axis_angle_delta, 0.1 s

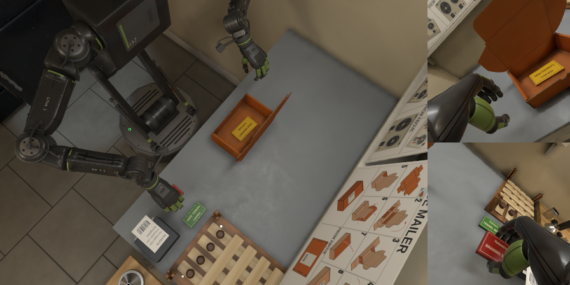R 526 -334 898, 0 0 -100, 100 4 0, 47, tips 15 15 124, 21 77 126, 4 78 125, -12 78 121, -27 73 109. L 442 227 959, 11 0 -99, -99 1 -11, 36, tips 15 -21 124, 21 -73 126, 4 -73 125, -12 -73 122, -28 -75 110. Base. Camera 721 -373 1982, -19 26 -95, 76 65 3

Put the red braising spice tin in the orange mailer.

right position: 0.1 0.8 0.1; rotation: 0.88 0.01 0.48 0.1; gripper: 3.2; thumb: 0.0 1.6 -0.3; index: 0.0 -1.0 -0.1; middle: 0.0 -0.5 -0.1; ring: 0.0 -0.2 0.0; little: 0.0 0.0 0.0
left position: 0.0 0.0 0.0; gripper: 3.7; thumb: 0.0 0.1 0.0; index: 0.0 0.0 0.0; little: 0.0 0.0 0.0
base: 0.0 0.0 0.0
